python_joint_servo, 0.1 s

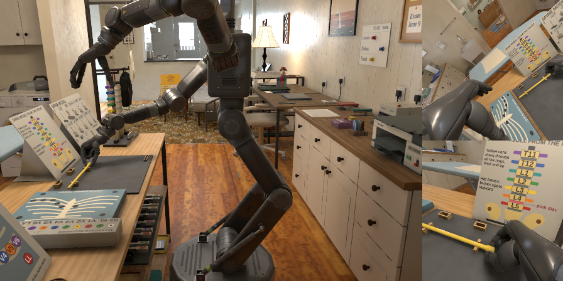R joints 43 -4 -45 43 31 -34 39, 573 77 792, -2 49 -87, 100 3 0, 1, tips 16 34 123, 16 57 125, 7 44 65, -10 41 57, -21 40 52. L joints -17 123 20 115 92 -50 44, 419 347 1168, 0 4 -100, -100 0 0, 96, tips 15 12 123, 21 -106 124, 4 -106 125, -13 -107 122, -28 -104 102. Torso joints 366. Base. Camera 15 1517 1297, 1 -96 -27, -100 -1 -2
right.servo_j([0.744, -0.063, -0.789, 0.753, 0.544, -0.594, 0.675])
right.gripper.move(0.001)
right.move_thumb(0.016, 0.034, 0.123)
right.move_index(0.016, 0.057, 0.125)
right.move_middle(0.007, 0.044, 0.065)
right.move_ring(-0.010, 0.041, 0.057)
right.move_little(-0.021, 0.040, 0.052)
left.servo_j([-0.303, 2.141, 0.344, 2.007, 1.600, -0.868, 0.768])
left.gripper.move(0.096)
left.move_thumb(0.015, 0.012, 0.123)
left.move_index(0.021, -0.106, 0.124)
left.move_middle(0.004, -0.106, 0.125)
left.move_ring(-0.013, -0.107, 0.122)
left.move_little(-0.028, -0.104, 0.102)
torso.move(0.366)
base.move(0.000, 0.000, 0.000)

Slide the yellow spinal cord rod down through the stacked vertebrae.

right.servo_j([0.742, -0.055, -0.787, 0.786, 0.532, -0.621, 0.688])
right.gripper.move(0.000)
right.move_thumb(0.019, 0.066, 0.108)
right.move_index(0.022, 0.026, 0.108)
right.move_middle(0.007, 0.045, 0.063)
right.move_little(-0.021, 0.041, 0.051)
left.servo_j([-0.302, 2.140, 0.344, 2.008, 1.600, -0.869, 0.769])
